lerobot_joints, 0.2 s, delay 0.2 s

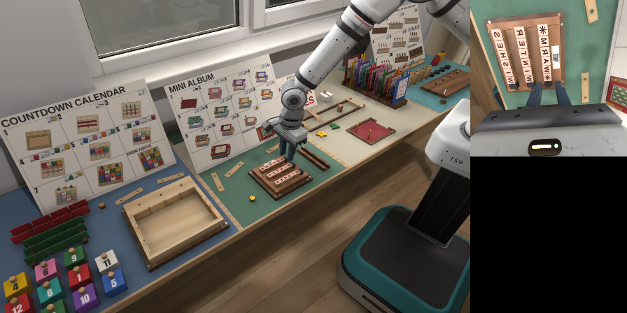R joints 53 49 98 0 32 137, 397 -448 789, 1 -1 -100, -18 -98 0, 27. Torso joints 504. Base. Camera 1018 -24 1416, -51 -56 -65, -72 69 -3
{"j1.pos": 53.1, "j2.pos": 49.5, "j3.pos": 98.3, "j4.pos": 0.2, "j5.pos": 31.7, "j6.pos": 137.1, "grip.pos": 25, "t1.pos": 504.0, "forward.pos": 0.0, "left.pos": 0.0, "turn_left.pos": 0.0}

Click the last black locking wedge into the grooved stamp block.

{"j1.pos": 50.5, "j2.pos": 40.2, "j3.pos": 98.2, "j4.pos": 0.0, "j5.pos": 41.3, "j6.pos": 139.8, "grip.pos": 61, "t1.pos": 503.9, "forward.pos": 0.0, "left.pos": 0.0, "turn_left.pos": 0.0}
